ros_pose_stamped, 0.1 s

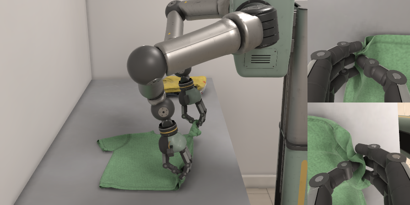R 255 -161 100, -26 5 -97, -95 14 26, 2, tips 0 -7 142, 23 4 144, 0 13 147, -23 6 145. L 296 178 56, -23 0 -97, 97 -4 -23, 0, tips 0 5 142, 23 -4 144, 0 -12 147, -23 -4 144. Base. Camera 196 1463 763, 13 -93 -33, -99 -13 -3
right_pose: {position: {x: 0.2547, y: -0.1611, z: 0.0998}, orientation: {x: 0.647, y: -0.751, z: -0.104, w: 0.081}}
right_gripper: {position: 0.0021}
right_thumb: {thumb_x: 0.0000, thumb_y: -0.0069, thumb_z: 0.1421}
right_index: {index_x: 0.0230, index_y: 0.0039, index_z: 0.1445}
right_middle: {middle_x: 0.0000, middle_y: 0.0130, middle_z: 0.1469}
right_ring: {ring_x: -0.0230, ring_y: 0.0059, ring_z: 0.1448}
left_pose: {position: {x: 0.2964, y: 0.1779, z: 0.0565}, orientation: {x: -0.715, y: -0.689, z: 0.086, w: 0.080}}
left_gripper: {position: 0.0000}
left_thumb: {thumb_x: 0.0000, thumb_y: 0.0052, thumb_z: 0.1423}
left_index: {index_x: 0.0230, index_y: -0.0040, index_z: 0.1443}
left_middle: {middle_x: 0.0000, middle_y: -0.0121, middle_z: 0.1466}
left_ring: {ring_x: -0.0230, ring_y: -0.0039, ring_z: 0.1440}
base: {forward: 0.0000, left: 0.0000, turn_left: 0.000}

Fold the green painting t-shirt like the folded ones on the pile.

right_pose: {position: {x: 0.2752, y: -0.1612, z: 0.1050}, orientation: {x: 0.661, y: -0.735, z: -0.120, w: 0.092}}
right_gripper: {position: 0.0000}
right_thumb: {thumb_x: 0.0000, thumb_y: -0.0014, thumb_z: 0.1391}
right_index: {index_x: 0.0230, index_y: 0.0027, index_z: 0.1435}
right_middle: {middle_x: 0.0000, middle_y: 0.0038, middle_z: 0.1436}
right_ring: {ring_x: -0.0230, ring_y: 0.0049, ring_z: 0.1435}
left_pose: {position: {x: 0.3057, y: 0.1782, z: 0.0614}, orientation: {x: -0.713, y: -0.687, z: 0.104, w: 0.096}}
left_thumb: {thumb_x: 0.0000, thumb_y: -0.0013, thumb_z: 0.1392}
left_index: {index_x: 0.0230, index_y: -0.0042, index_z: 0.1435}
left_middle: {middle_x: 0.0000, middle_y: -0.0037, middle_z: 0.1434}
left_ring: {ring_x: -0.0230, ring_y: -0.0038, ring_z: 0.1436}
base: {forward: -0.0002, left: 0.0000, turn_left: 0.000}
